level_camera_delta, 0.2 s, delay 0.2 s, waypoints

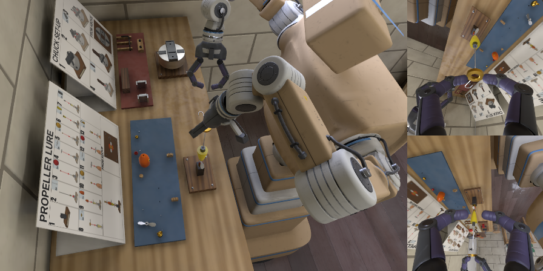R 67 728 643, -3 87 -50, 100 0 -5, 22, tips 0 -19 130, 0 19 131. L 55 660 455, -25 93 28, -74 0 -67, 25, tips 0 21 130, 0 -20 131. Base. Camera 944, 6 84 54, 100 -8 0

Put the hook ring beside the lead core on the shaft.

R500500500500500500499t500500500i500501500 L501525498500501500486t500496498i500505498 B500500500
